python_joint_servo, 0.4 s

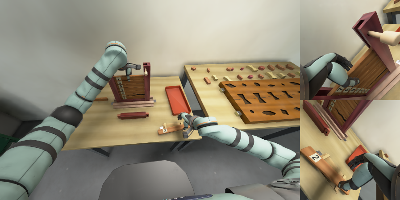R joints 12 60 -35 137 42 -86 83, 365 -229 800, 0 0 -100, 99 11 0, 49, tips 13 8 104, 18 70 105, 4 70 106. L joints 66 19 -29 87 65 -120 82, 599 53 968, -4 0 -100, -100 7 4, 30, tips 13 -18 105, 18 -61 106, 3 -61 105. Torso joints 229. Base. Camera 147 -10 1344, 59 -8 -80, -11 -99 2
right.servo_j([0.217, 1.047, -0.617, 2.397, 0.738, -1.499, 1.441])
right.gripper.move(0.049)
right.move_thumb(0.013, 0.008, 0.104)
right.move_index(0.018, 0.070, 0.105)
right.move_middle(0.004, 0.070, 0.106)
left.servo_j([1.147, 0.336, -0.506, 1.525, 1.143, -2.088, 1.429])
left.gripper.move(0.030)
left.move_thumb(0.013, -0.018, 0.105)
left.move_index(0.018, -0.061, 0.106)
left.move_middle(0.003, -0.061, 0.105)
torso.move(0.229)
base.move(0.000, 0.000, 0.000)

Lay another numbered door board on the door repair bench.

right.servo_j([0.217, 1.047, -0.617, 2.396, 0.738, -1.499, 1.440])
right.gripper.move(0.048)
right.move_thumb(0.012, 0.008, 0.104)
left.servo_j([1.145, 0.337, -0.508, 1.523, 1.136, -2.079, 1.424])
left.gripper.move(0.022)
left.move_thumb(0.013, -0.025, 0.105)
left.move_index(0.019, -0.056, 0.106)
left.move_middle(0.003, -0.056, 0.105)
